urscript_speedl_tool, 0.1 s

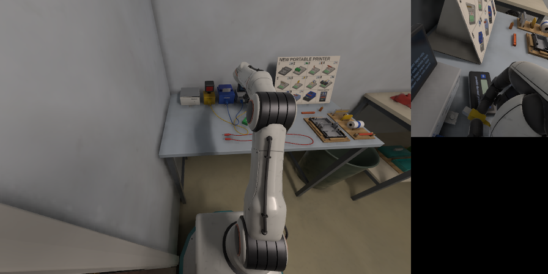R 302 531 792, -8 94 34, 99 10 -5, 0, tips 29 52 154, 27 83 156, 9 64 89, -14 61 80, -31 59 72. Base. Camera 562, 0 73 68, 100 0 0

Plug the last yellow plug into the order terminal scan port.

speedl(in_tool([0.010, 0.001, 0.012, -0.08, -0.07, -0.30]), a=5)
rq_move(255)
set_thumb([0.000, 0.000, 0.000])
set_index([0.000, 0.000, 0.000])
set_middle([0.000, 0.000, 0.000])
set_ring([0.000, 0.000, 0.000])
set_little([0.000, 0.000, 0.000])
set_base([0.000, 0.000, 0.00])
